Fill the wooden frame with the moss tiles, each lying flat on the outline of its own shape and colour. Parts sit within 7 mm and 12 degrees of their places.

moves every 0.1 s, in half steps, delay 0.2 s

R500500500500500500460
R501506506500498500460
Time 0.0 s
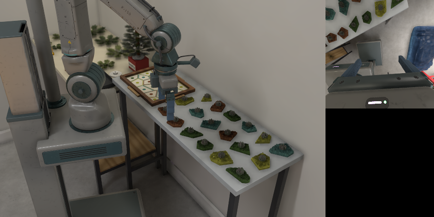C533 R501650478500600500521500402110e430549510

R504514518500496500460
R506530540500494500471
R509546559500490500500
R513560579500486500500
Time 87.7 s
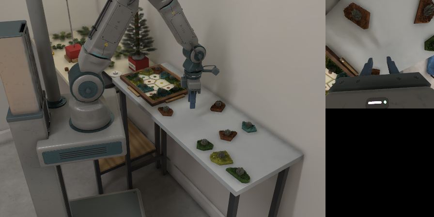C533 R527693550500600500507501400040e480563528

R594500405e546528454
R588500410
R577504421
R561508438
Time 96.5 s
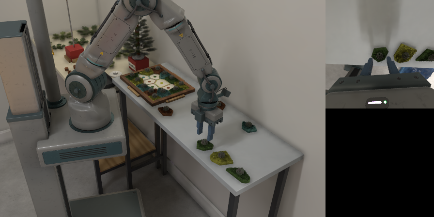C533 R537696501500600500565500424040e484566498

hold
R500512500
R502530500
R502542500
R502536500
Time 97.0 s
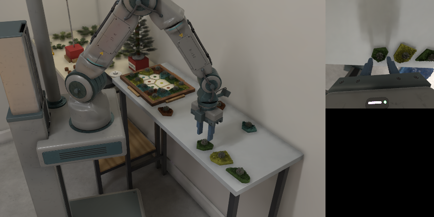C533 R537696501500600500565500424040e485566498

R500522500
hold
R500502500500500500478
hold
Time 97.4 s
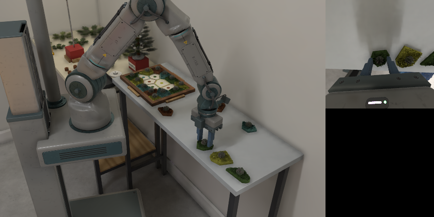C533 R537703501500600500565500424040e490570497

hold
hold
R498492500
R498478500
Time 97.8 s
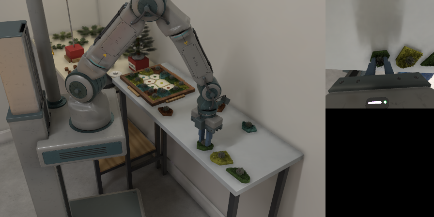C533 R537703501500600500565500424021e490570498

R497458506
R494440519
R482440546500502500500
R469456581500508500500
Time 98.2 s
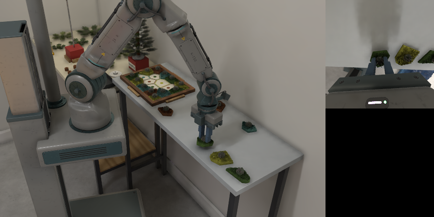C533 R536698502500600500565500424021e487568498

R460478610500514500500
R453492625500518500500
R449500631500520500500
R448500633502520500500
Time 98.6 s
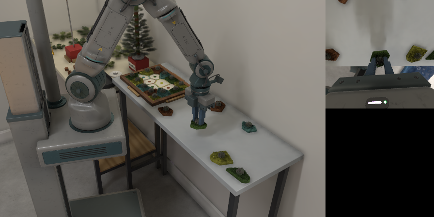C533 R530690519500600500560500420021e478561506

R448500633502522500500
R450500633502522500500
R450500633500522500500
R450500633500522502500
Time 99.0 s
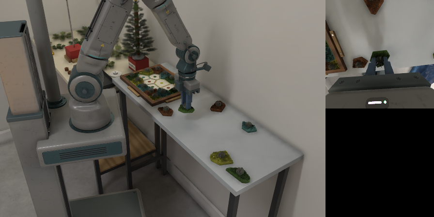C533 R520690546501600500547499412021e475559520

R450500633502522502500
R450500633502522500500
R450500633502520500500
R448500633500520500500
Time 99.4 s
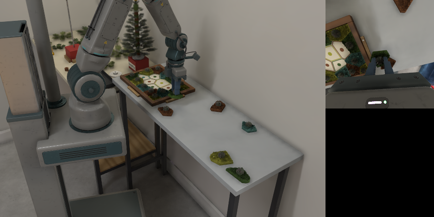C533 R511690573500600500533500406021e473560534

R449500631500522500500
R450500633502522500500
R450500633502522500500
R449500631502520500500
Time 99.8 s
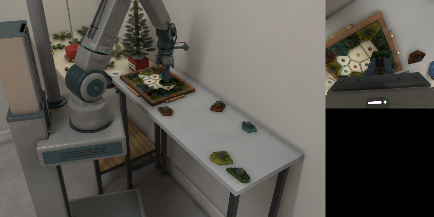C533 R501690600500600499519499402021e470564549

R454502619500516500500
R461504600500512500500
R472510573502508500500
R482516546
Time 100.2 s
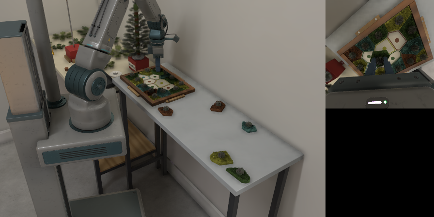C533 R492690623500600499507499400021e466571564

R492514521
hold
R500502500
hold
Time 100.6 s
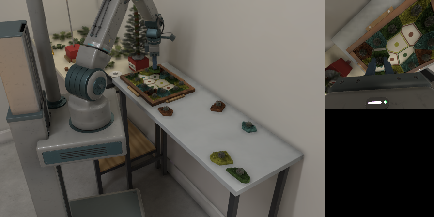C533 R488693634500600500504500400021e465576571

hold
R500516498
R502530498
R502538500
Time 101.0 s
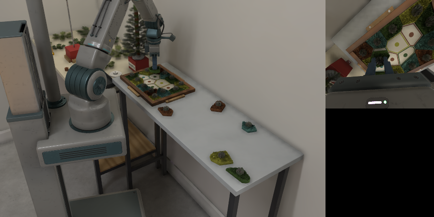C533 R488693634500600500504500400021e465576571

R500532500
R500526500
R500520500
R502510502
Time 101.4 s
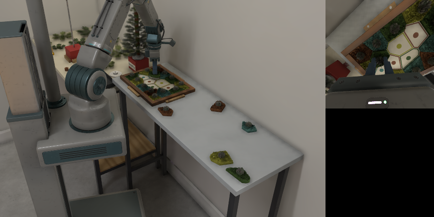C533 R488700634500600500504500400021e467579574

hold
hold
hold
R500500500498500500510
R500496500498500500509
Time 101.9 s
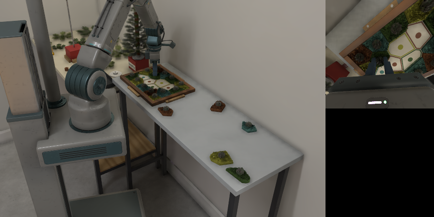C533 R488702634500600500504500400021e467580575

R500486500
R502472496
R507460483e503474470
R513456467502498500510
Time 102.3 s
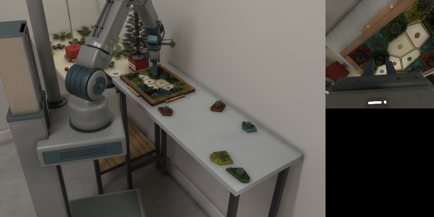C533 R488700634500600499504499400030e467580575

R528466435500492500500
R540482406500486500500
R550494385500480502500
R551498377500476502500
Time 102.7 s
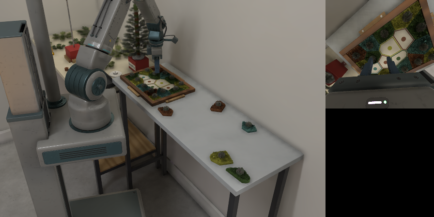C533 R491693627500600500506500400040e467574567

R553498375500476500500
R553500375498474500500
R553500375498474500500
R553500375498474500500
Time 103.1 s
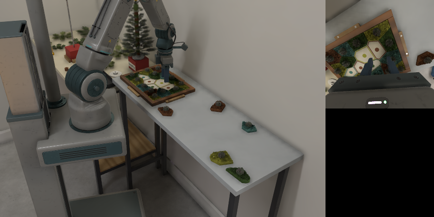C533 R502693600500600501523501403040e472567553

R553500375500474500500
R553500375500474500500
R555500375500474500500
R553500375498474500500
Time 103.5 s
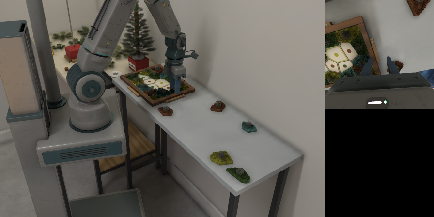C533 R512693575500600500541500409040e476563538

R553500375498474500500
R553500375500476498500
R553500375500476498500
R553500375500474500500
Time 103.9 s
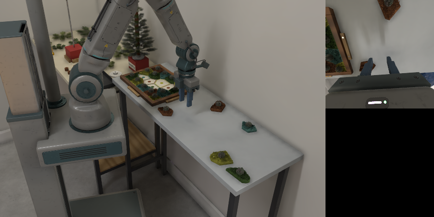C533 R523693549500600500557500418040e479562524

R553500377498474500500
R553498375498474500500e517514424
R553498375498474500500
R553500375500474500500
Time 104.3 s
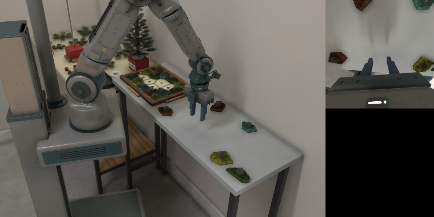C533 R532693527500600501568500427040e482563510

R553500377500474500500
R550500383500478500500
R543504398500484498500
R533510419500490498500
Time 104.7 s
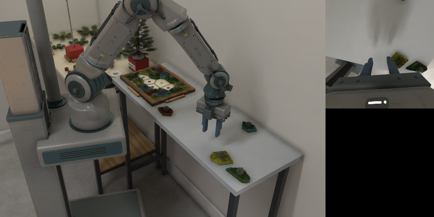C533 R542692502500600501581501441040e485567494

R521514448498494500500
R512516473498498500500
R505512491
hold
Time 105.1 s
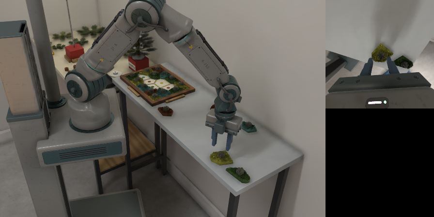C533 R549695484500600500585500448040e487572484

hold
hold
R502520500
R504540500
R502544500
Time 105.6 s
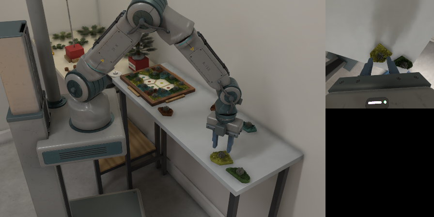C533 R550696483500600500585500448040e488573484

R502530500
R498514500
R500504500500500500477
R500500500
